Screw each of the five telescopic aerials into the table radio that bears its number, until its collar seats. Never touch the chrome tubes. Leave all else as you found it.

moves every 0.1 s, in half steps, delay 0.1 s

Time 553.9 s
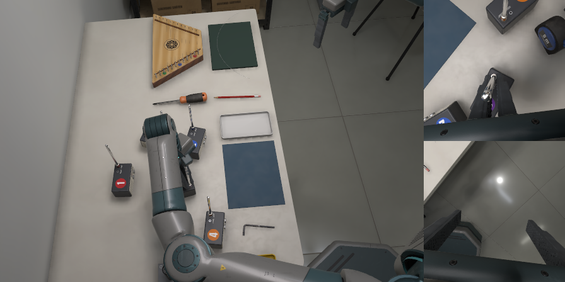C559 R590732487500600500577500564128e665684453 L470767369517597484431500428009e480706296

L508508498500648500500e503488517
L508508496500648500500
L508508496498648499500
L507508493498648499500
L506508492498648499500
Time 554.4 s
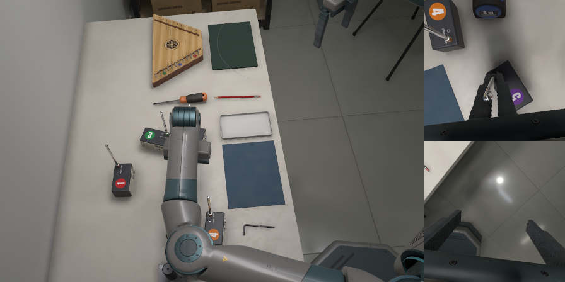C559 R590732487500600500577500564128e665684453 L471767369494597478403499523009e480703298

L504508491498648499500e487492443
L504508491498648499500e487490441
Re496498499 L502508489498648499500e485492430
L501508491498640499500e489496430
L501508491498618499500
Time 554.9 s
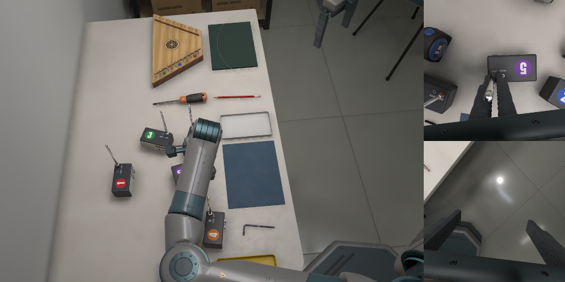C559 R590732486500600500577500564128e665685453 L472767368477597494471499596009e478701287

L500508493498594499500
L499508494498572499500
L499506494500554500500
L499506497500534500500
L499506497
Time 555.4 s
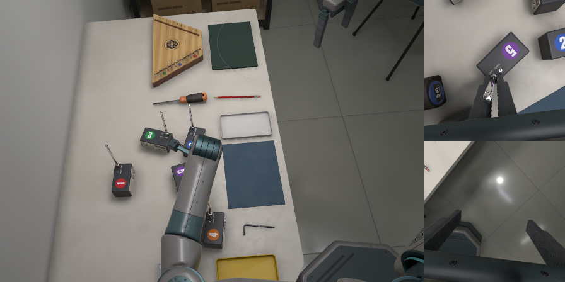C559 R590732487500600500577500564128e665684453 L472768367478597509539500592009e477700276

hold
hold
hold
L499500497500502500500
L501496496500504500500
